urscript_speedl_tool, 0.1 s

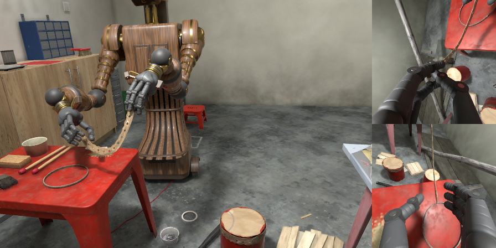R -392 357 892, 61 54 -57, -45 -36 -82, 41, tips 0 -30 145, 23 28 146, 0 28 146, -23 28 146. L -190 240 841, -41 60 -69, 6 77 64, 0, tips 0 2 143, 23 12 141, 0 -12 150, -23 12 141. Camera 980, -2 34 94, 100 5 0

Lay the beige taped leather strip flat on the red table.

speedl(in_tool([-0.002, 0.003, 0.036, 0.00, 0.00, 0.00]), a=5) # right
rq_move(186) # right
set_thumb([0.000, 0.000, 0.000]) # right
set_index([0.000, 0.000, 0.000]) # right
set_middle([0.000, 0.000, 0.000]) # right
set_ring([0.000, 0.000, 0.000]) # right
speedl(in_tool([0.000, 0.000, 0.000, 0.00, 0.00, 0.00]), a=5) # left
rq_move(255) # left
set_thumb([0.000, 0.000, 0.000]) # left
set_index([0.000, 0.000, 0.000]) # left
set_middle([0.000, 0.000, 0.000]) # left
set_ring([0.000, 0.000, 0.000]) # left
